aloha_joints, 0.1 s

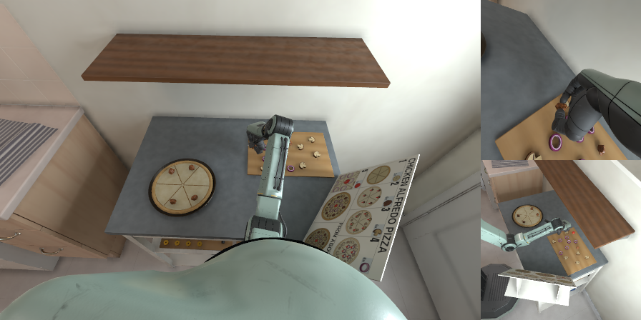R joints -14 26 89 21 -84 -31, 666 241 48, 0 1 -100, 65 76 1, 7, tips 22 37 128, 24 73 131, 8 52 85, -13 49 76. Torso joints 661. Base. Head 26 54. Camera 96 32 772, 53 26 -81, 44 -90 0
[-0.251, 0.452, 1.559, 0.359, -1.460, -0.547, 0.06, 0.022, 0.037, 0.128, 0.024, 0.073, 0.131, 0.008, 0.052, 0.085, -0.013, 0.049, 0.076, 0.661, 0.000, 0.000, 0.000, 0.455, 0.937]

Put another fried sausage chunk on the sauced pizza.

[-0.271, 0.443, 1.599, 0.375, -1.514, -0.579, 0.05, 0.022, 0.037, 0.128, 0.024, 0.071, 0.130, 0.008, 0.052, 0.085, -0.014, 0.049, 0.076, 0.660, 0.000, 0.000, 0.000, 0.454, 0.937]
